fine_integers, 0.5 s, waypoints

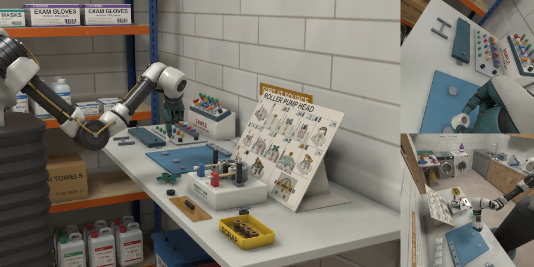R 536 -232 118, 1 0 -100, 52 85 0, 7, tips 14 30 124, 16 61 125, 7 43 65, -10 40 58, -21 40 53. Base. Camera -451 -1739 554, 58 78 -24, 80 -60 0
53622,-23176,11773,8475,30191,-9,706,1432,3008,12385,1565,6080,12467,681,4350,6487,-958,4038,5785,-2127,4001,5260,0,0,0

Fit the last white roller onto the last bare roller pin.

50773,-37689,15329,10157,29750,24,0,1656,4367,12002,1722,4961,12048,684,4453,6279,-976,4188,5635,-2116,4081,5164,5,12,4
